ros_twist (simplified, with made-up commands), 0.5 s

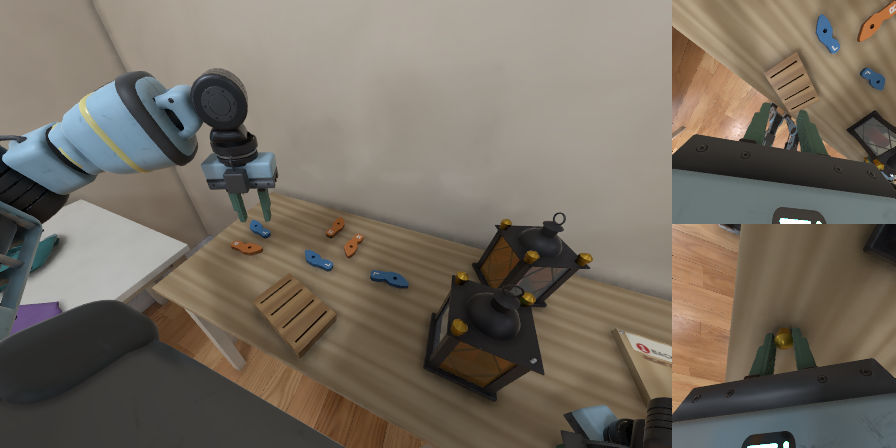R 366 -346 10, -1 0 -100, 87 49 -1, 24. L 439 324 311, -1 0 -100, 44 -90 0, 38. Base. Head 23 40. Camera 171 33 593, 70 30 -65, 39 -92 0

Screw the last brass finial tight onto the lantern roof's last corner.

right_twist: {linear: {x: 0.010, y: 0.019, z: 0.102}, angular: {x: 0.00, y: 0.00, z: 0.32}}
right_gripper: {position: 0.000}
left_twist: {linear: {x: 0.000, y: 0.000, z: 0.000}, angular: {x: 0.00, y: 0.00, z: 0.00}}
left_gripper: {position: 0.038}
cmd_vel: {linear: {x: 0.000, y: 0.000}, angular: {z: 0.000}}
head: {pan: 0.00, tilt: 0.00}
